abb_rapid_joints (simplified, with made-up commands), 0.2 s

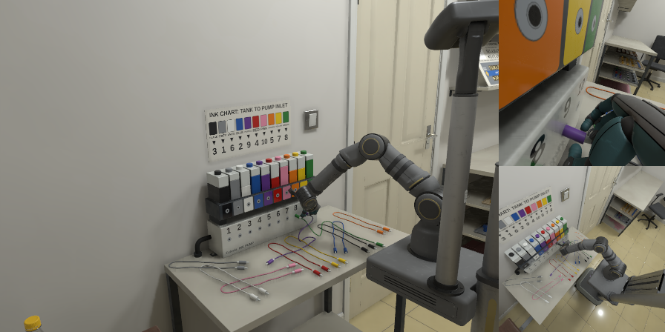R joints -4 47 19 92 101 -62 -4, 587 37 60, 56 -3 -83, -6 -100 0, 11, tips 14 23 91, 14 56 92, 6 36 61. Torso joints 532. Base. Camera -468 1073 696, 79 -56 -26, -59 -81 -5
MoveAbsJ [-4.5,46.8,19.5,92.4,101.1,-61.5,-4.1], v10, fine, tool0;
g_MoveTo 10.9;
Set_thumb [14.0,22.7,90.6];
Set_index [14.3,56.1,91.8];
Set_middle [5.5,36.3,60.8];
Set_torso [532.4];
Set_base [0.0,0.0,0.0];

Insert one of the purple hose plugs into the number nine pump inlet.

MoveAbsJ [-3.4,40.4,20.7,98.6,101.9,-61.1,-5.5], v150, fine, tool0;
g_MoveTo 10.4;
Set_thumb [14.0,22.4,90.8];
Set_index [14.0,56.0,91.8];
Set_middle [5.5,36.9,62.7];
